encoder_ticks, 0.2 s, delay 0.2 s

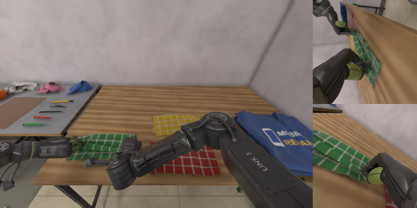R joints 82 -3 -105 107 28 -97 120, 423 128 801, 26 13 -96, 97 -6 25, 0, tips 15 48 122, 23 53 126, 3 48 126, -12 47 122, -28 49 109. L joints 83 93 -105 107 145 -33 -139, 447 373 807, 73 -5 -68, 8 100 1, 0, tips 12 -46 123, 22 -49 125, 5 -53 127, -13 -47 122, -28 -49 109. Torso joints 310. Base. Head 0 36. Camera 123 3 1295, 80 0 -60, 0 -100 0
2986,2008,857,3265,2370,947,3413,0,15,48,122,23,53,126,3,48,126,-12,47,122,-28,49,109,2992,3102,856,3263,3694,1673,464,0,12,-46,123,22,-49,125,5,-53,127,-13,-47,122,-28,-49,109,310,0,0,2048,2048,2458

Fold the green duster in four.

2939,1992,839,3272,2249,873,3405,0,21,81,100,19,26,112,5,35,119,-12,47,122,-28,49,109,2998,3093,862,3231,3722,1602,418,17,15,-25,124,21,-67,126,4,-69,125,-14,-69,122,-29,-70,110,311,0,0,2048,2048,2459
